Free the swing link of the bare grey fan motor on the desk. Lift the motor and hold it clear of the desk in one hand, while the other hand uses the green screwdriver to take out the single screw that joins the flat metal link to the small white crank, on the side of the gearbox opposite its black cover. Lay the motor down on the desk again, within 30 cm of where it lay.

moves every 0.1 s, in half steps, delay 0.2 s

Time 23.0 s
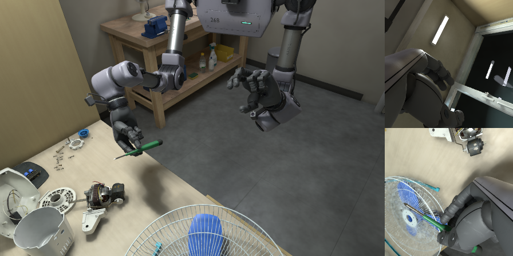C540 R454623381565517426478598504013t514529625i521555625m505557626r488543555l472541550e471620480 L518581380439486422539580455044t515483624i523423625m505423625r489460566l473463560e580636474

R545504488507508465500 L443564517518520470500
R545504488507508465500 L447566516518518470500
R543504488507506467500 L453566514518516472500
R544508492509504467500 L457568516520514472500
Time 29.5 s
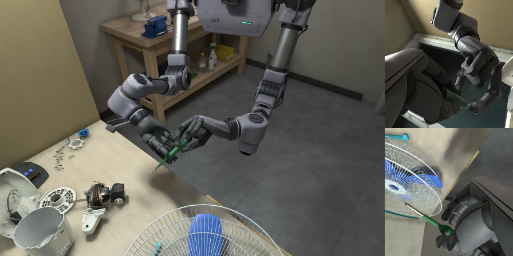C540 R475625376560494420533593518032t514520624i522567625m505568625r488541560l473539554e478622480 L485619380426536443561570464009t515467624i521443625m505444625r488457556l472460550e568633466

Rt500502500i500502500r500500504
Rl500500502
Rt500502500
Rt500501500
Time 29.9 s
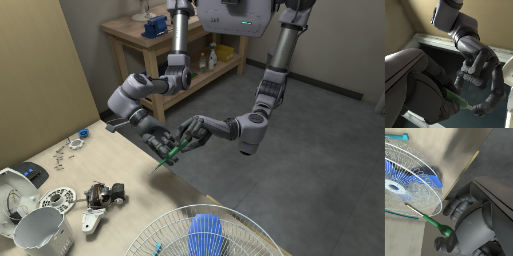C540 R475625376560494420533593518036t515521624i523572625m505572625r489540566l473538559e478622480 L485619380426536443561570464009t515467624i521443625m505444625r488457556l472460550e568633466

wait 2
B501502504
B503508517
B505516535
B508523551
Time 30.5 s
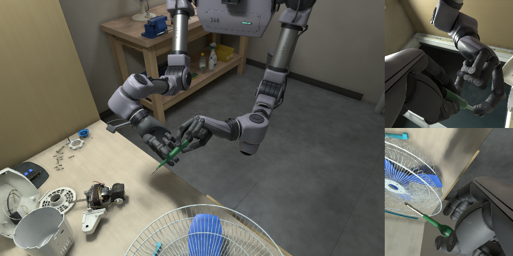C540 R478625374561494421532593518036t515521624i523572625m505572625r489540566l473538559e479622478 L488619379427536442562571465009t515467624i521443625m505444625r488457556l472460550e570633465

B509528560
B509529562
B508525556
B507520545
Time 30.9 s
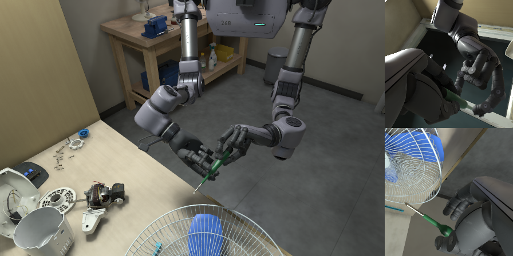C540 R514624357574494433529593523036t515521624i523572625m505572625r489540566l473538559e496622461 L523619364438536430567570476009t515467624i521443625m505444625r488457556l472460550e588633464

B505513531
B502505513
hold
hold
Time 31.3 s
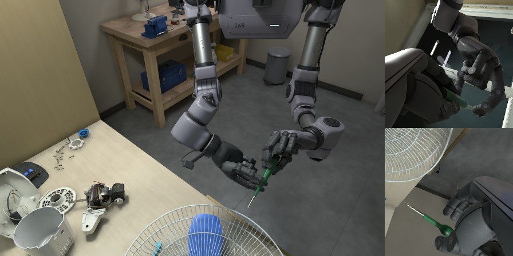C540 R536624351580494441527593526036t515521624i523572625m505572625r489540566l473538559e507622452 L543619358445536424569570483009t515467624i521443625m505444625r488457556l472460550e598633464

hold
hold
hold
hold
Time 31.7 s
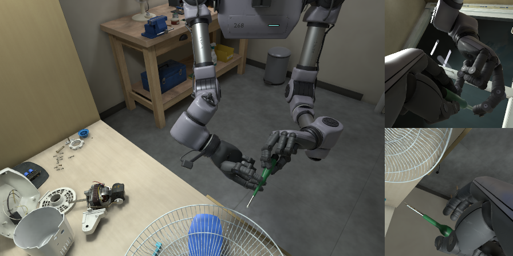C540 R534625352580494440526593526036t515521624i523572625m505572625r489540566l473538559e506622453 L542619359445536425569570483009t515467624i521443625m505444625r488457556l472460550e597633464

R494500504
R489500509
R479502516
R471502518
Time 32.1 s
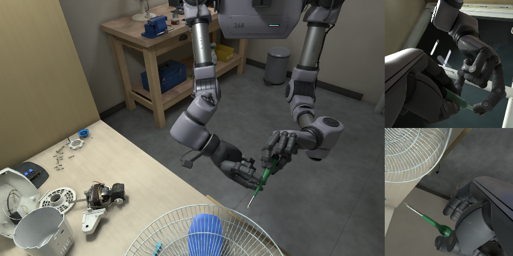C540 R533625353580494440526593526036t515521624i523572625m505572625r489540566l473538559e506622454 L542619359445536425569570483009t515467624i521443625m505444625r488457556l472460550e597633464

R462502525500500502500
R452504528499502506500
R440500521493504517500
R433498512490506527500
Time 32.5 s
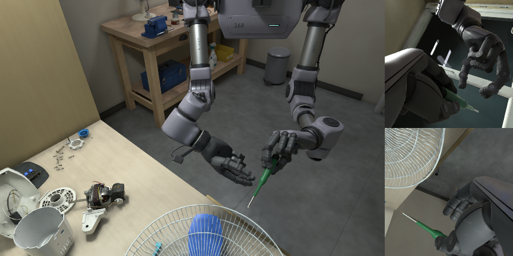C540 R525625358580496440525593526036t515521624i523572625m505572625r489540566l473538559e499625458 L542619359445536425569570483009t515467624i521443625m505444625r488457556l472460550e597633464

R436494501491506531500
R444494497491506533500t500498500i500502500m500502500
R443494495489508533500t500494500i501506500m500506500
R445496494489508533500t500491500i501509500m500509500
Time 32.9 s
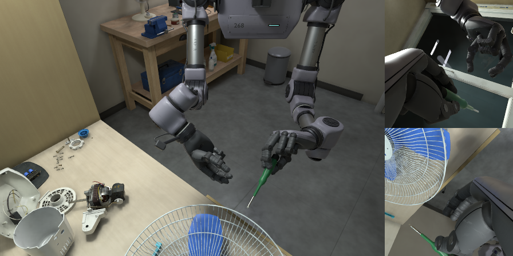C540 R510625359576509436503598518037t515521624i523573625m505573625r489540566l473538559e494626459 L542619359445536425569570483009t515467624i521443625m505444625r488457556l472460550e597633464

R446496496489506535500t500489500i501510500m500510500 L500502502
R446496500491506535500t500489500i501511500m500511500 L502502502502502502500
R446498504493504535500t500489500i501511500m500511500 L504504504502504502500
R449500508495500535500t500490500i501509500m500510500 L506506505502506502500
